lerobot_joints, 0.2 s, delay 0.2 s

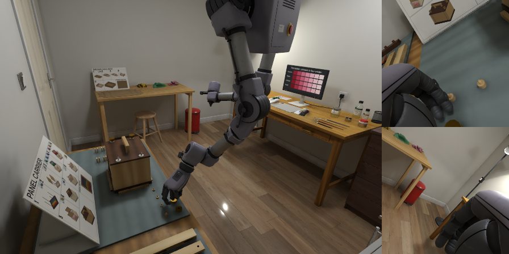R joints -3 -7 81 -64 -55 79, 463 -328 231, 17 -27 -95, 57 -76 32, 12, tips 15 34 124, 22 60 125, 5 61 126, -11 40 66, -27 38 60. L joints -32 4 69 -50 -46 123, 117 394 36, 0 0 -100, -12 -99 0, 36, tips 15 -21 124, 23 -73 126, 5 -72 125, -11 -40 66, -27 -38 59. Torso joints 789. Base. Camera -397 884 669, 60 -70 -39, -75 -66 2
{"right_j1.pos": -3.3, "right_j2.pos": -7.0, "right_j3.pos": 80.7, "right_j4.pos": -63.7, "right_j5.pos": -54.5, "right_j6.pos": 79.0, "right_grip.pos": 12, "right_thumb_x.pos": 14.8, "right_thumb_y.pos": 33.5, "right_thumb_z.pos": 124.4, "right_index_x.pos": 21.6, "right_index_y.pos": 60.1, "right_index_z.pos": 125.5, "right_middle_x.pos": 5.0, "right_middle_y.pos": 60.7, "right_middle_z.pos": 125.5, "right_ring_x.pos": -11.3, "right_ring_y.pos": 40.2, "right_ring_z.pos": 66.0, "right_little_x.pos": -27.1, "right_little_y.pos": 37.8, "right_little_z.pos": 59.7, "left_j1.pos": -31.5, "left_j2.pos": 3.7, "left_j3.pos": 69.1, "left_j4.pos": -50.1, "left_j5.pos": -46.4, "left_j6.pos": 123.2, "left_grip.pos": 38, "left_thumb_x.pos": 15.0, "left_thumb_y.pos": -21.1, "left_thumb_z.pos": 124.1, "left_index_x.pos": 22.8, "left_index_y.pos": -73.0, "left_index_z.pos": 125.7, "left_middle_x.pos": 5.0, "left_middle_y.pos": -72.1, "left_middle_z.pos": 125.0, "left_ring_x.pos": -11.3, "left_ring_y.pos": -39.9, "left_ring_z.pos": 65.9, "left_little_x.pos": -27.1, "left_little_y.pos": -37.8, "left_little_z.pos": 59.0, "t1.pos": 788.5, "forward.pos": 0.0, "left.pos": 0.0, "turn_left.pos": 0.0}

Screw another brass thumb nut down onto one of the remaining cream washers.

{"right_j1.pos": -3.3, "right_j2.pos": -7.0, "right_j3.pos": 80.7, "right_j4.pos": -63.6, "right_j5.pos": -54.5, "right_j6.pos": 79.0, "right_grip.pos": 13, "right_thumb_x.pos": 14.9, "right_thumb_y.pos": 33.3, "right_thumb_z.pos": 124.4, "right_index_x.pos": 21.7, "right_index_y.pos": 60.0, "right_index_z.pos": 125.5, "right_middle_x.pos": 5.0, "right_middle_y.pos": 59.9, "right_middle_z.pos": 125.6, "right_ring_x.pos": -11.4, "right_ring_y.pos": 40.1, "right_ring_z.pos": 65.5, "right_little_x.pos": -27.4, "right_little_y.pos": 37.8, "right_little_z.pos": 59.8, "left_j1.pos": -30.3, "left_j2.pos": 3.6, "left_j3.pos": 66.0, "left_j4.pos": -51.5, "left_j5.pos": -45.2, "left_j6.pos": 125.1, "left_grip.pos": 38, "left_thumb_x.pos": 15.4, "left_thumb_y.pos": -21.9, "left_thumb_z.pos": 124.1, "left_index_x.pos": 23.1, "left_index_y.pos": -72.5, "left_index_z.pos": 125.8, "left_middle_x.pos": 5.0, "left_middle_y.pos": -71.4, "left_middle_z.pos": 124.9, "left_ring_x.pos": -11.5, "left_ring_y.pos": -39.9, "left_ring_z.pos": 66.0, "left_little_x.pos": -26.6, "left_little_y.pos": -37.5, "left_little_z.pos": 58.3, "t1.pos": 788.6, "forward.pos": 0.0, "left.pos": 0.1, "turn_left.pos": 0.0}
